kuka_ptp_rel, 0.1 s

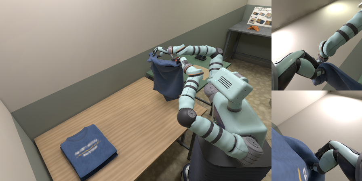R joints 67 133 -38 115 76 -37 71, 492 -471 476, 71 -17 -69, 67 -16 73, 5, tips 9 20 104, 18 37 103, 3 39 106. L joints 127 15 -56 95 48 -54 89, 328 -317 487, 31 -74 -59, -21 55 -81, 1, tips 18 -28 105, 18 -43 106, 3 -39 105. Torso joints 189. Base. Camera 519 679 1027, 9 -79 -61, -100 -6 -7

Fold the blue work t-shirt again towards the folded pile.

R: PTP_REL {A1 -0.36, A2 -2.52, A3 -0.21, A4 1.32, A5 -3.90, A6 -1.94, A7 4.04}
R: GRIP(0.0)
L: PTP_REL {A1 -2.36, A2 1.09, A3 -0.66, A4 2.19, A5 -1.14, A6 -0.72, A7 0.39}
L: GRIP(0.0)
